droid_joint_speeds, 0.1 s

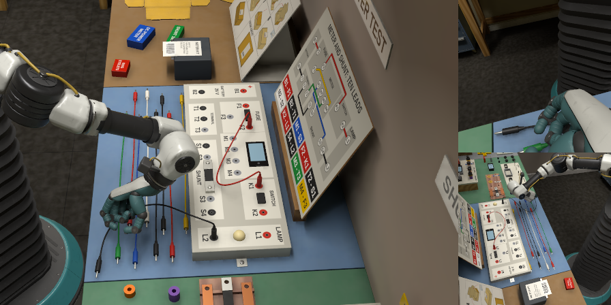R joints -27 75 65 88 -104 -117, 31 -673 68, -57 -30 -76, -27 95 -18, 8, tips 18 31 107, 18 64 108, 7 44 75, -10 40 66, -21 39 60. Torso joints 462. Base. Camera -481 -1370 1131, 56 45 -69, 65 -76 3

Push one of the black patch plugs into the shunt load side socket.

[-0.58, 0.12, 0.38, 0.20, 0.30, -0.41, 0.91, 0.000, 0.000, 0.000, 0.000, 0.000, 0.000, 0.000, 0.000, 0.000, 0.000, 0.000, 0.000, 0.000, 0.000, 0.000, 0.000, 0.000, 0.000, 0.00]
